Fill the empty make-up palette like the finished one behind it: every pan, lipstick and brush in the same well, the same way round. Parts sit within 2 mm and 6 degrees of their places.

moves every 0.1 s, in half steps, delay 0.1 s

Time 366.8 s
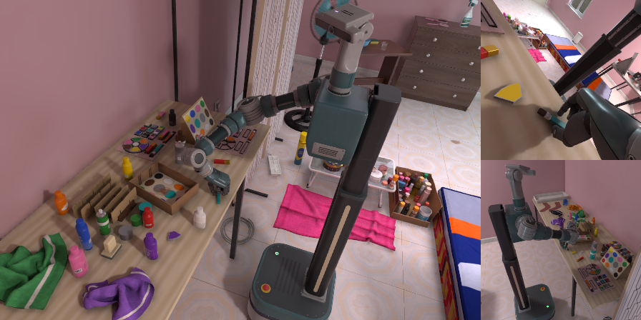C538 R499742509500600500599500511011t515529624i515565625m506543574r490540566l478539560e526673559

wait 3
Rt500501500i500499500
R501498497t500504500i501495500
hold
Rt499504500i500495500
Rt499503500i500495500
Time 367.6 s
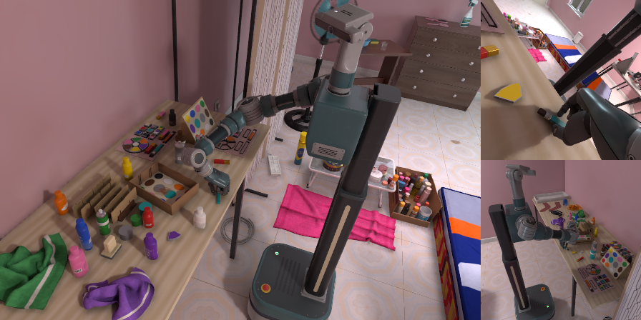C538 R499742509500600500599500511006t515531624i516561625m506543574r490540566l478539560e526673560

Rt500503500i501495500
Rt500504500i501495500
Rt501503499i501496499l500500499
Rt501507498i501493497m500500497r500500497l501500497
hold
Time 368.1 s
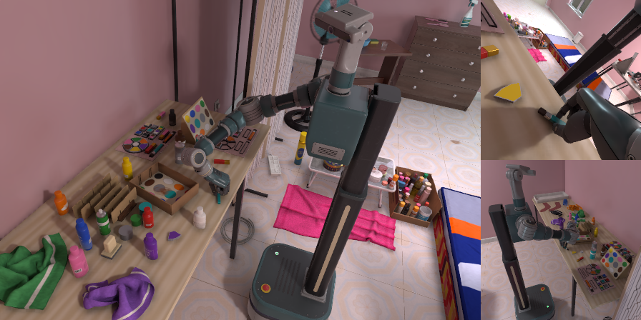C538 R499742509500600500599500511002t515534625i516558626m506543574r490540566l478539560e526673560

Rt501509498i501492498m500500497r500500497l501501497
Rm500500497r500500497l501501497
Rm500500497
Rt501507498i501492497m500500497r500500497l500500498
hold
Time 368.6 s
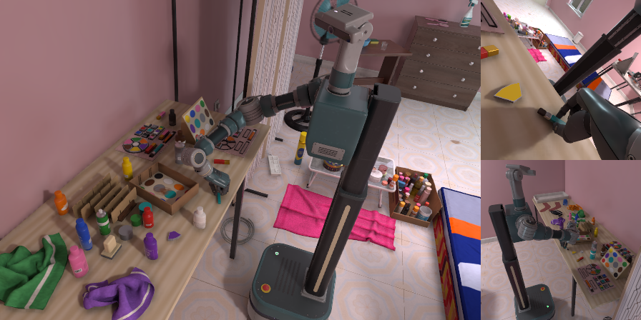C538 R499742509500600500599500511001t515535624i516557626m506543569r490540561l479540555e526673560

Rm500500497r500501498l500501498
hold
hold
R502484499t501508498m500501499r500501499l500501499
R503470501500504500500
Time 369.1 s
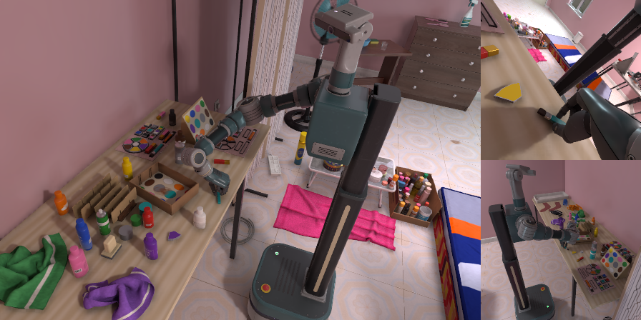C538 R499742509500600500599500511001t515534624i516557626m507544565r490541558l479541553e526673560

R509464508500518500500
R517470513500534500500
R526478521500550500500
R529484524500558500500
R532490527500564500500e541514585
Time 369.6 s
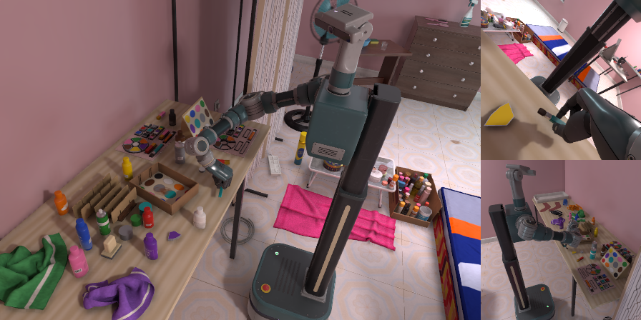C538 R502734512500600500599500484002t515534625i516557626m507545565r490542558l478541552e528673569

R532492527497566499500e547514585
R532494527497566499500e556514585
R532494527500566500500
R532494527500566500500
R530494528500566500500
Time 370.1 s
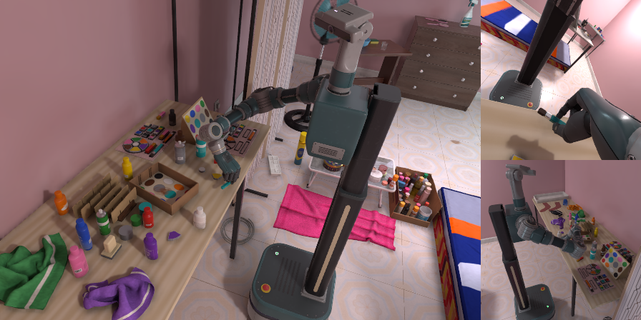C538 R510732520500600500574500433002t515534625i516557626m507545565r490542558l478541552e541676591

R530494528499566498500
R532496527499566498500
R530496528500566500500
R531496530500566500500
R529494530500566500500e582486555
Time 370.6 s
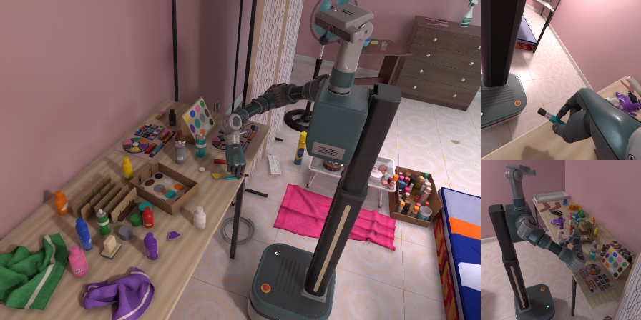C538 R518731528500600500525500403002t515534625i516557626m507545565r490542558l478541552e560678608

R529496530500566500500
R527496531500566500500
R530496532499566498500
R528496535499566498500
R527496535500566500500
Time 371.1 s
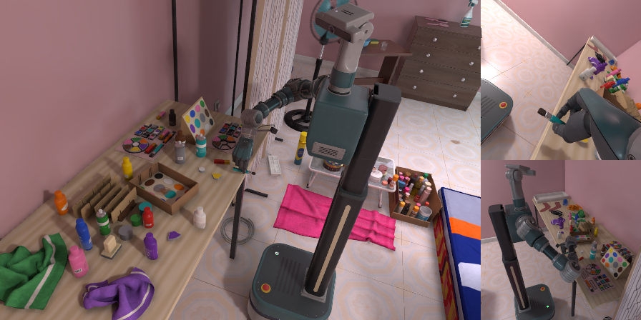C538 R525730536500600500467500405002t515534625i516557626m507545565r490542558l478541552e581675620

R525496538502566499500
R523496539502566499500
R522498541500568500500
R521498546500568500500
R519498551500566500500
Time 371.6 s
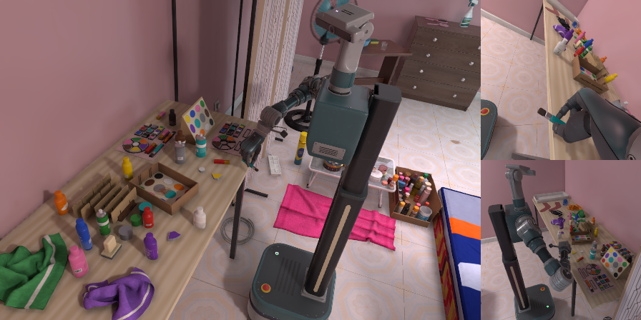C538 R531729547500600500420500439002t515534625i516557626m507545565r490542558l478541552e601672624

R516498554502566499500
R512500561502566499500
R506500570502566499500
R499502585500566500500
R489504594500562500500
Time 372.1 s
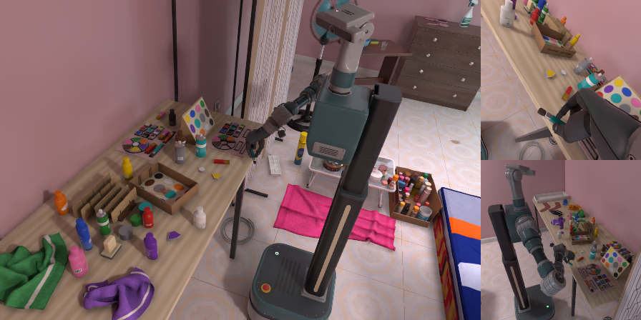C538 R534729563500600500400500493002t515534625i516557626m507545565r490542558l478541552e614668625

R480506599502550499500
R473508595502538499500
R471510585500528500500
R473512570500518500500
R481520551502512499500e493490504
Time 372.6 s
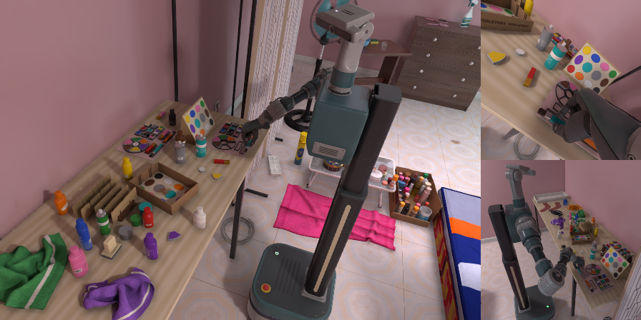C538 R528731587500600499404500529002t515534625i516557626m507545565r490542558l478541552e617661627

R486526534e494500502
R493524517500504500500
R497516505
R501508497
R501504497
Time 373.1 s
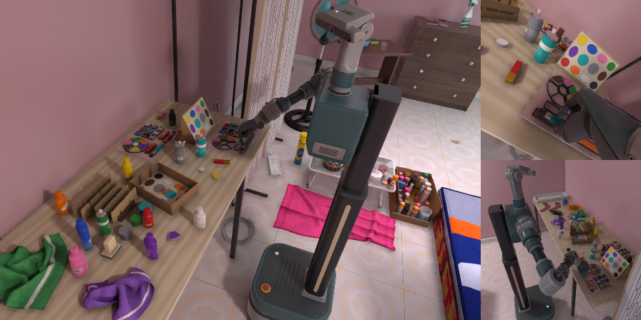C538 R525736594500600499406500534002t515534625i516557626m507545565r490542558l478541552e616662627

R501502497
hold
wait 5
R501500496
hold
hold
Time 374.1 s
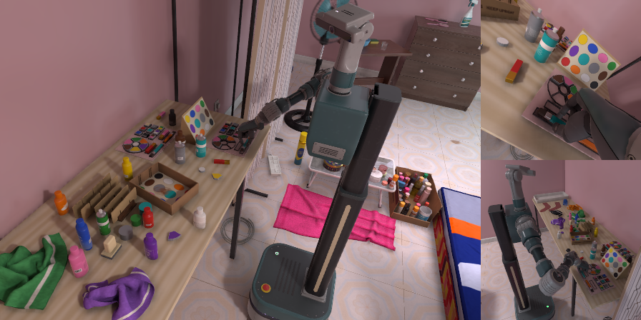C538 R525737594500600499406500534002t515534625i516557626m507545565r490542558l478541552e616662627

hold
R499498498
R497500497
R497502497
R499506496t501509497i501493498r499501499
R501506497
R501506497
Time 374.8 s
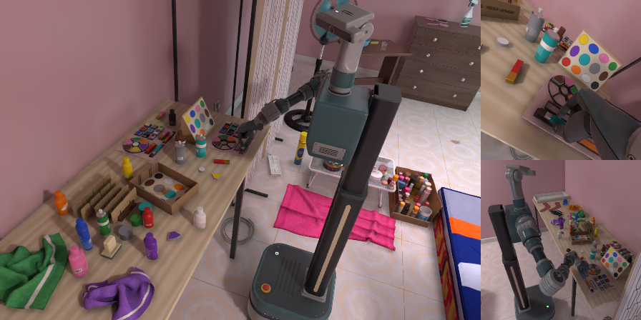C538 R525738594500600499406500534002t515534624i516557626m507545565r490542557l478541552e616663626

R501504497
R501504497
R501498497
hold
hold
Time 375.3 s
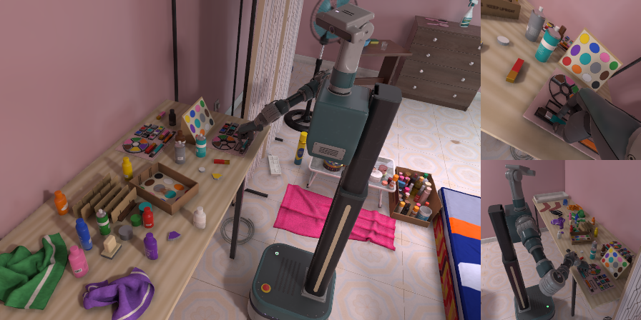C538 R525738594500600499406500534001t515535624i516558626m507545565r490542557l478542552e616664626

hold
hold
hold
Rt501505499i501494499
Rt500502500i500498500
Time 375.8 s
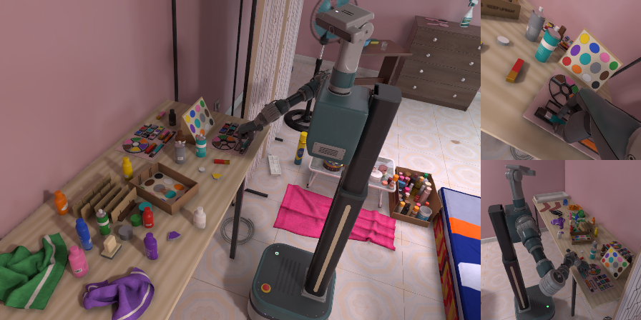C538 R525738594500600499406500534001t515535624i516558626m507545565r490542557l478542552e616664626

Rt500499500i500501500
hold
Rt500498499i500502499
Rt500498500i499503500
Rt500497500i499503500
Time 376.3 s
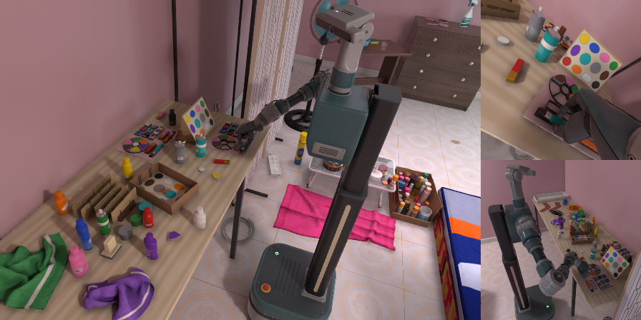C538 R525738594500600499406500534004t515533624i516559626m507545565r490542557l478542552e616664626

Ri499504500m500500502r500500502l500499502
R503500497t501500500i500502499m500501504r501498503l500498503
Rt500501500r500498503
Rm500500502r500498503l501498503
R499498498m500500502r500499503l501499503
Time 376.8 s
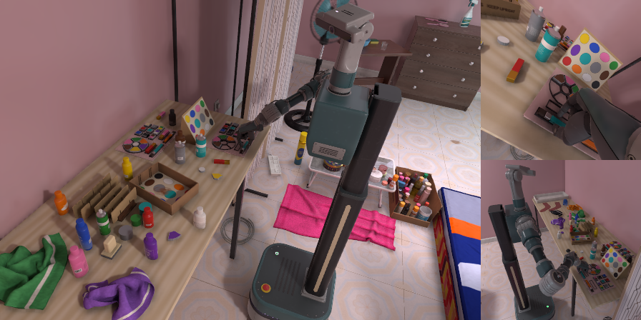C538 R525738593500600499406500534008t515531624i515563625m507545568r490541560l478540554e616664626

hold
Rt500499500i500499500m499500502r500500502l500500502
R501498497m499500502r500500502
R501496497m500500502r500500502l500500502
Rm500500502
R501492497r500501501
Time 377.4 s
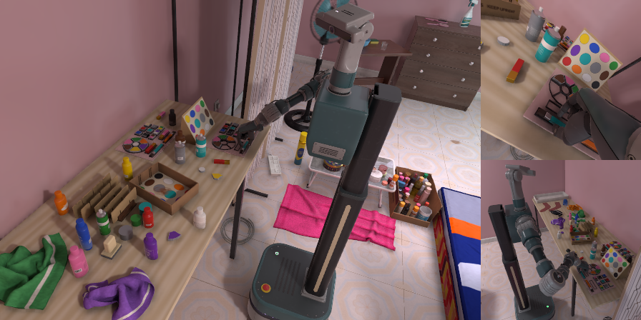C538 R525738593500600499406500534008t515531624i515563625m506545571r490540565l478538559e616664626

R501490497m500499501r500501501
R501486497m500499501
R501486497
Rm500499501
hold
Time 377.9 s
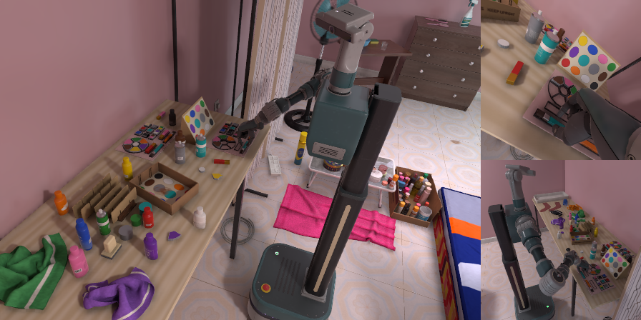C538 R525736593500600499406500534008t515531624i516562625m506544573r490540566l478539560e616662627

Rm500500501
hold
R501496497t500496500i499504500
R501482497i499505500
R500464500503500501500
R499442498i500502500
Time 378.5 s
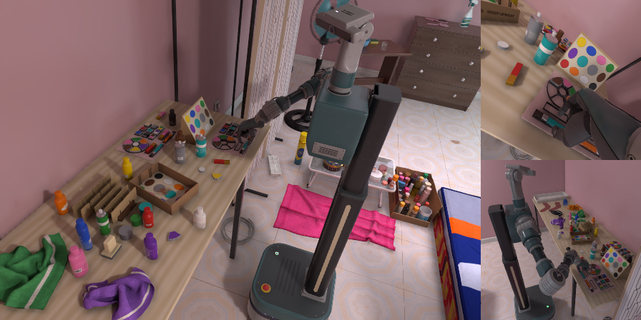C538 R525733593500600499406500534013t515527624i515566625m506544575r490540566l478539560e616661627

R499426498
R501412497
R501410497
R501416497
R499428498
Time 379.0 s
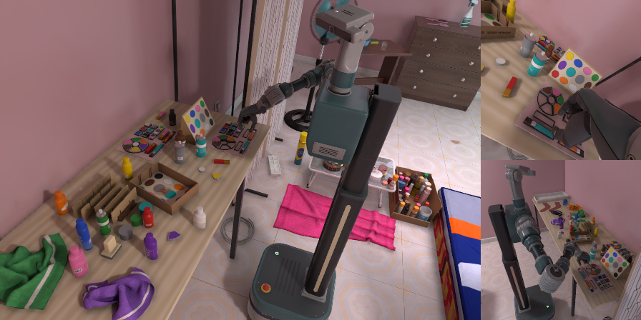C538 R525714593500600500406499534014t515527624i515567625m506544575r490540566l478539560e618652629

R499444498
R499460498
R501478497
R501490497
hold
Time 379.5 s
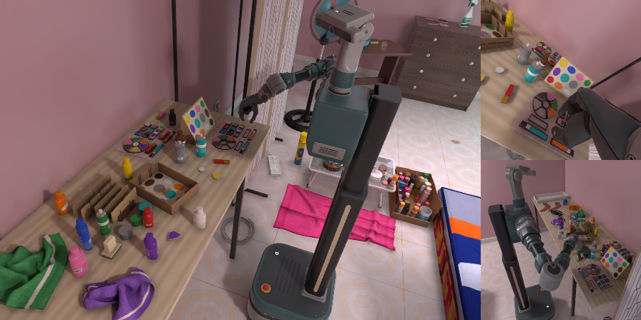C538 R525703594500600500406500533014t515527624i515567625m506544575r490540566l478539560e618647630

hold
B501500501
B507503506
B517509514
B530515524
B541521533
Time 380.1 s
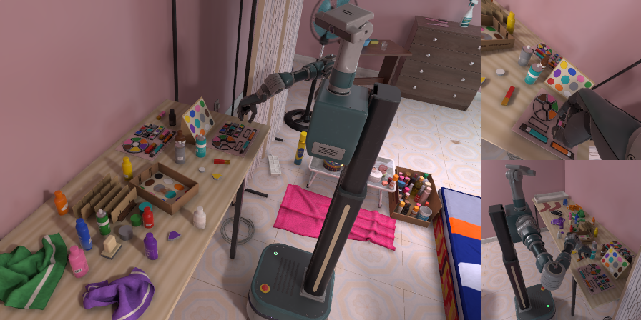C538 R522702592499600500405499532014t515527624i515567625m506544575r490540566l478539560e613647630

R492502496 B548524540
B552527543
B553527544
B551527542
B546524539
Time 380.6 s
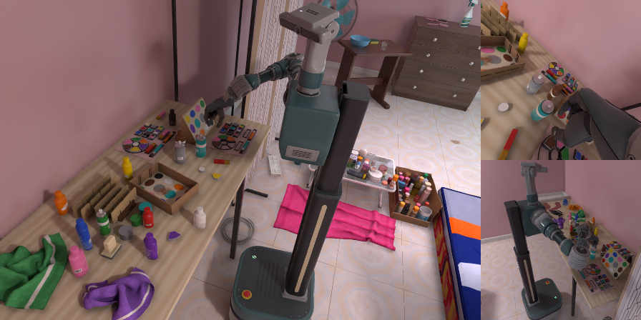C538 R483703575500600500402500519014t515527624i515567625m506544575r490540566l478539560e570647625

B538520532
B528514524
B516508514
B508503505
B510501500
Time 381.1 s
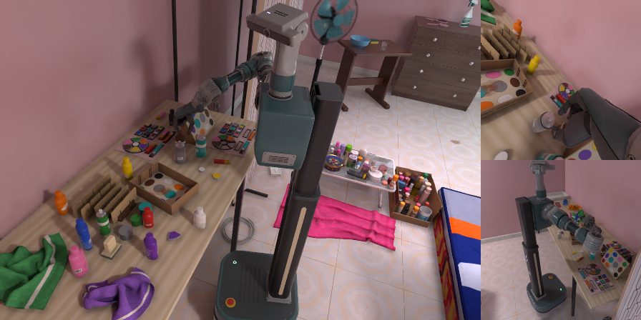C538 R456703559500600500400500508014t515527624i515567625m506544575r490540566l478539560e538646618

B521501498
B535502499
B546503500
B551503501
B550503500
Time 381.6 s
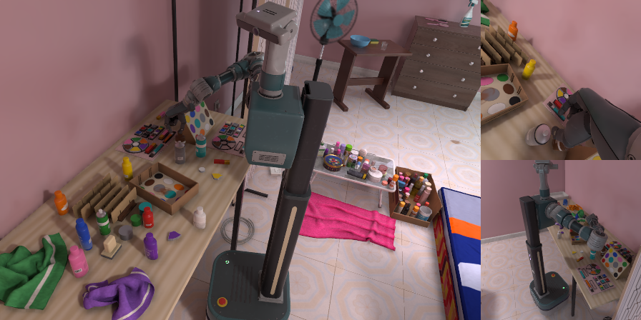C538 R445703559499600500400499509014t515527624i515567625m506544575r490540566l478539560e525647618

B543502500
B533502499
B519501500
hold
hold
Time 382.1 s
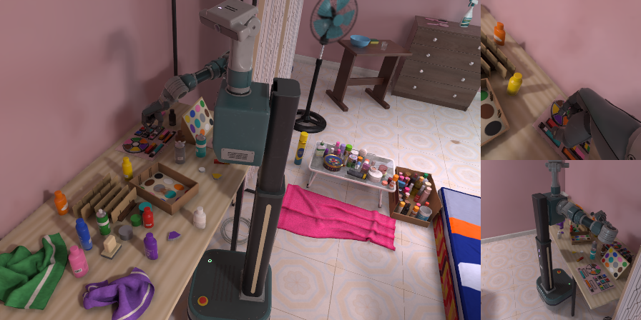C538 R424703560500600500400500509014t515527624i515567625m506544575r490540566l478539560e506647618

hold
hold
hold
hold
hold
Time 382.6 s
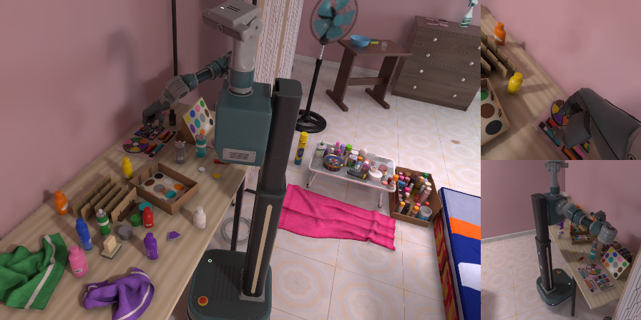C538 R425703560500600500400500509014t515527624i515567625m506544575r490540566l478539560e506647618

hold
R493502511
R483508525500502500500
R470514542500504500500
R459520556500506500500
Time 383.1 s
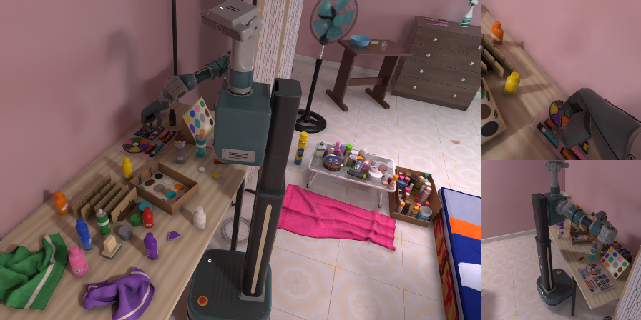C538 R423704562500600500400500509014t515527624i515567625m506544575r490540566l478539560e506647618

R451524573500506500500
R444528586500508500500
R445530594501508502500
R448530597501508502500
R456530603501508502500
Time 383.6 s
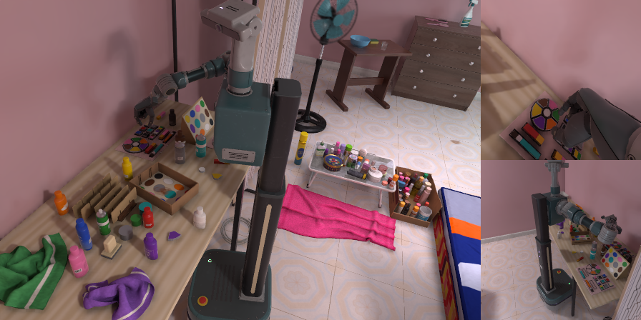C538 R410710581500600500401500515014t515527624i515567625m506544575r490540566l478539560e506648618

R463528605501510502500
R475530609503510501500
R486530610502510499500
R499530612500508500500
R507528611501508502500
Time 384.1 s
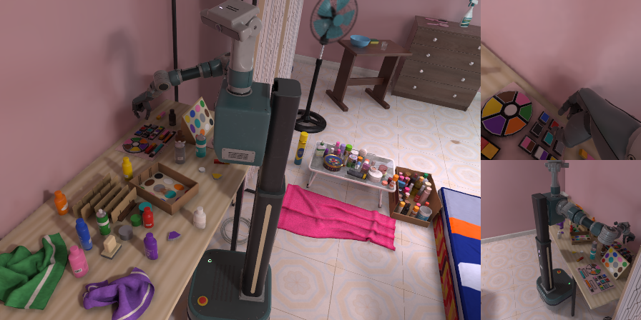C538 R401718609500600500403500523014t515527624i515567625m506544575r490540566l478539560e505650618

R518528612503510501500
R525530608503510501500
R532530603503508501500
R537526597500508500500
R535522587500508500500
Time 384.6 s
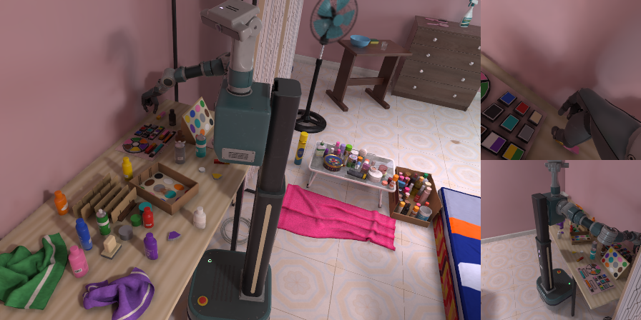C538 R406726637500600500404500530014t515527624i515567625m506544575r490540566l478539560e506649618

R530520572
R524522553502504499500
R519524538
R511522522
R506518506
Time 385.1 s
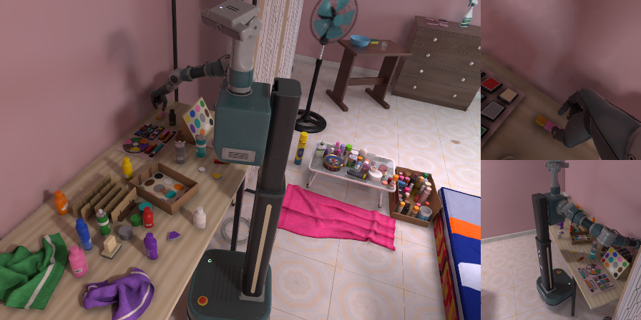C538 R412732655500600500406500534014t515527624i515567625m506544575r490540566l478539560e505652617

R503510497
hold
hold
R501498497
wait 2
Re499512498
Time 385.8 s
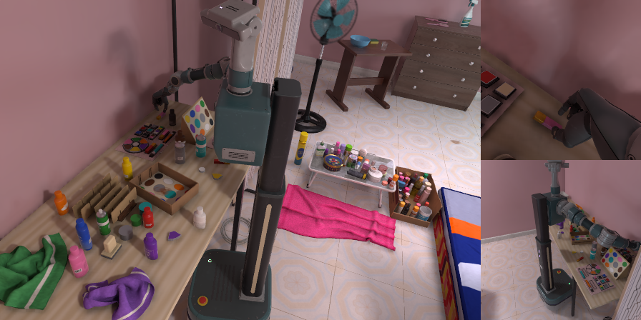C538 R413735656500600500406500534014t515527624i515567625m506544575r490540566l478539560e505654617

Re504524494
Re508532491
Re507538489
Re506542487
Re506546485
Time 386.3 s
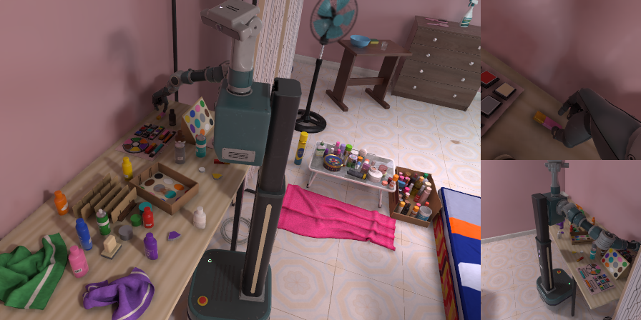C538 R413735656500600500406500534014t515527624i515567625m506544575r490540566l478539560e506659616

Re505546484
Re503548482
R501498496e499550479
Re496552476
Re492556471
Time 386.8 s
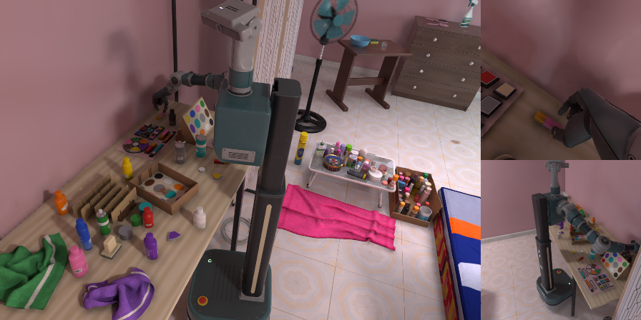C538 R413735656500600500406500534014t515527624i515567625m506544575r490540566l478539560e508670612

Re489552472
hold
R501498497
hold
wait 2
R502498493
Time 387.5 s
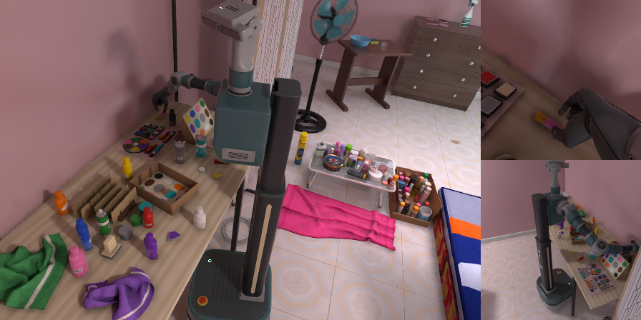C538 R413735656500600500406500534014t515527624i515567625m506544575r490540566l478539560e507679608

R503500491
R504502488
R506502485501498502500
R506504485
R503506491
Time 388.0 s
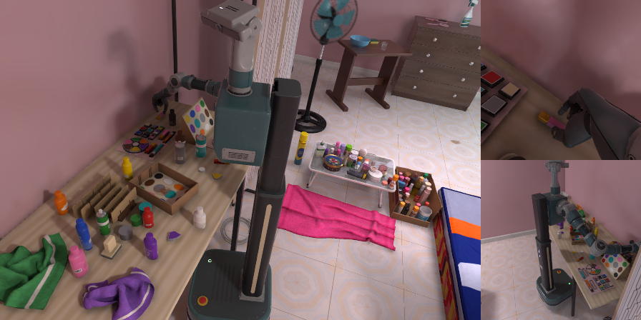C538 R414736654500600500406500533014t515527624i515567625m506544575r490540566l478539560e508679608

R501510496
R501510497
R501510497
R504510499
R504510499
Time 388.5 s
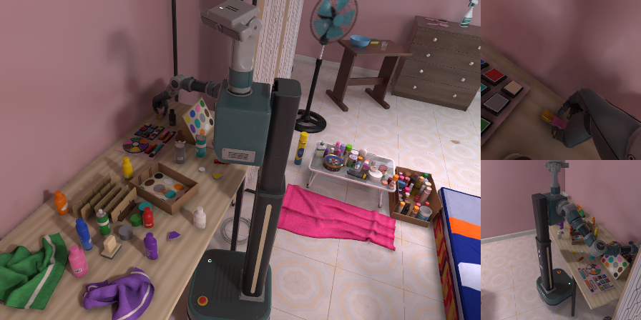C538 R413739654500600500406500533014t515527624i515567625m506544575r490540566l478539560e508680607

R501510497
R501510496
R501510497
R501510497
R503498497
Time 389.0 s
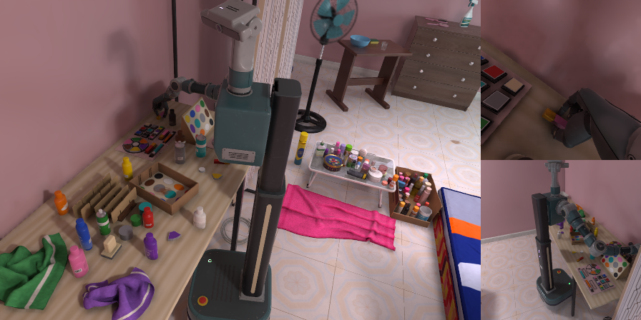C538 R413741654499600500406499533014t515527624i515566625m506544575r490540566l478539560e508682606

hold
hold
hold
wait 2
R501492497t500504500i500496500
R501488497
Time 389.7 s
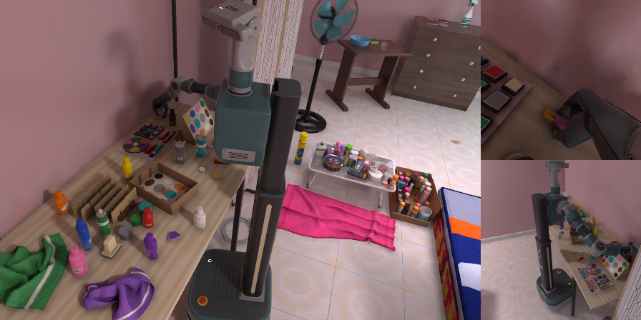C538 R414741654500600500406499533014t515527624i515567625m506544575r490540566l478539560e508681606

R502488499t500504500i500496500
Rt500504500i500496500
R503496497i500496500
Rt500503500i500496500
Rt500501500i500498500
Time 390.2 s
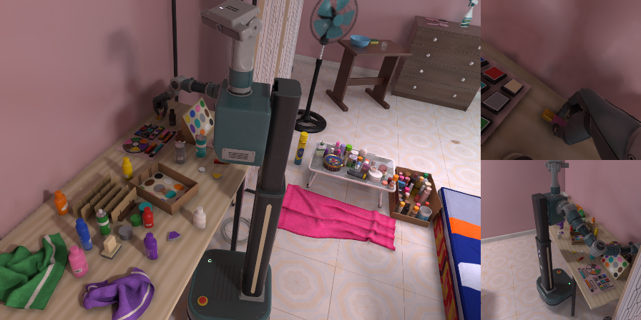C538 R414740654500600500406500533006t515532624i515561625m506544574r490540566l478539560e508681606

Rt501505498i501495498m500500498r500500498l501501499
Rt501507498i501494498m500500497r500500497l501500497
Rt501508498i501493498m500500497r500500497l501500497
Rm500500497r500500497
Ri501493498m500500497r500500497l500500497
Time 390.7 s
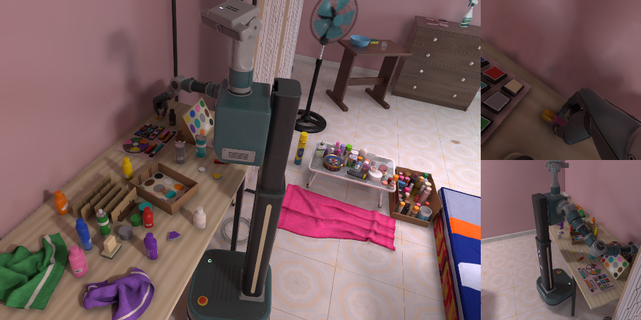C538 R414740654500600500406500533004t515533624i516560625m506544572r490540563l479539557e508681606

R501496497m500500497r500500497
R501484497
R501470497m500500497r500501498l500501498
R501452497500498500500
R499438496
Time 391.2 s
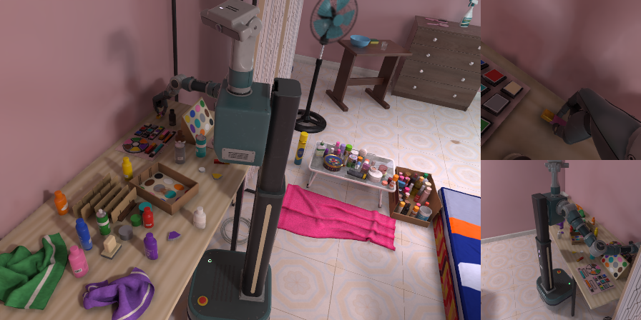C538 R413737654500600500406499533004t515533624i516560625m507544568r490541559l479539554e509680607

R497420497500496500500m500500498r499501499l500501499
R497406497500496500500
R497398497500496500500
R496398495500496500500
R496406495500496500500
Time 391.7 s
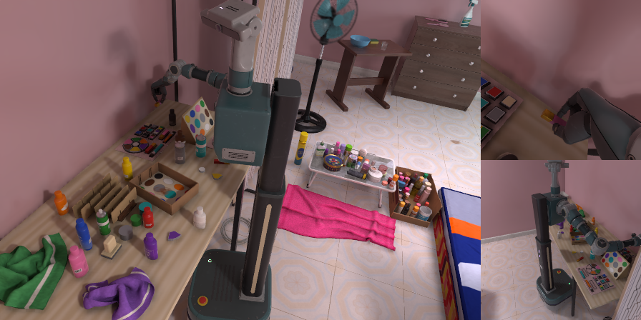C538 R413717653500600501405500530004t515533624i516560625m507544565r490542558l478541552e511671612

R497414497500496500500
R499426496
R499436496500496500500
R501452496
R499462498
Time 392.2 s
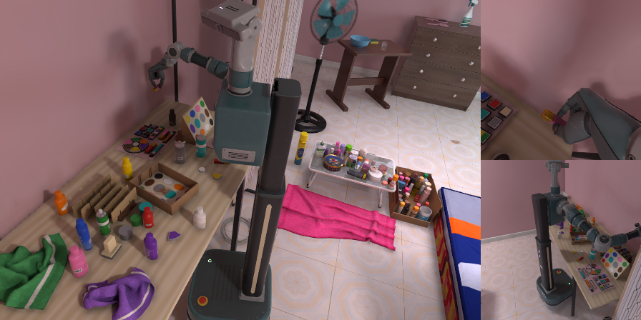C538 R411697653500600501404500527004t515533624i516560625m507544565r490542558l478541552e510662615

R501478497
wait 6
R503498497
hold
hold
B498501499
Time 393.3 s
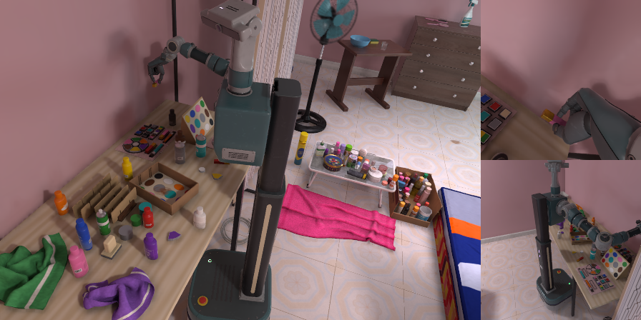C538 R411692653500600500404500527004t515533624i516560625m507544565r490542558l478541552e509660616

B491504496
B481508492
B470512487
B461516483
B452520479
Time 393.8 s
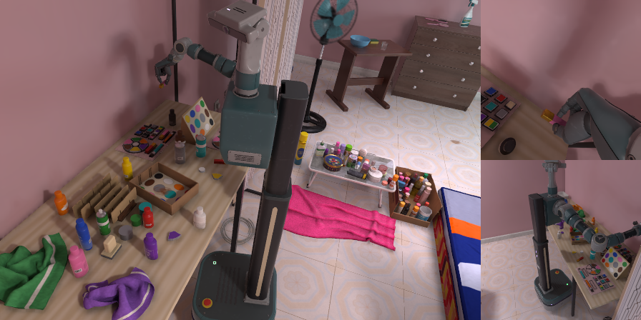C538 R423692652500600500404500529004t515533624i516560625m507544565r490542558l478541552e518660613

B446523476
B440525474
B437527472
B435528471
B434529470
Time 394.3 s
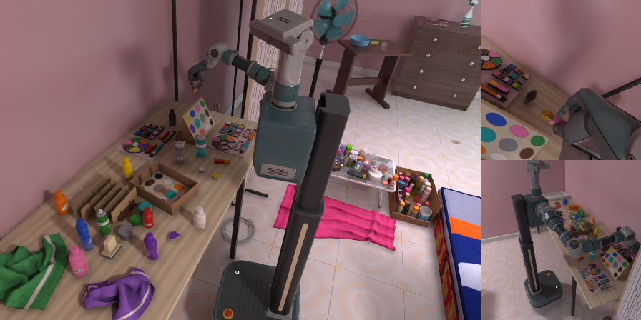C538 R466692645500600500407500537004t515533624i516560625m507544565r490542558l478541552e555660599

B435528471
B437527472
B442525474
B447522477
B455519480
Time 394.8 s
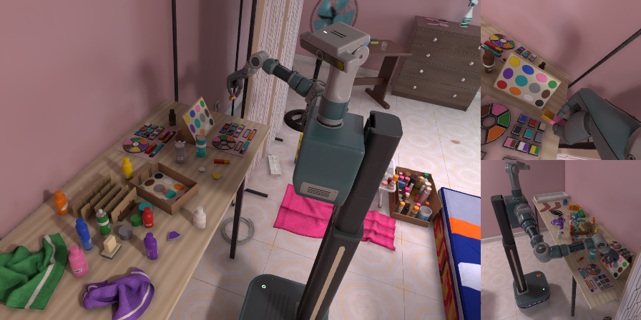C538 R512692633500600501411500547004t515533624i516560625m507544565r490542558l478541552e596660578

R499500498 B463515484
B472512487
B481508492
hold
hold
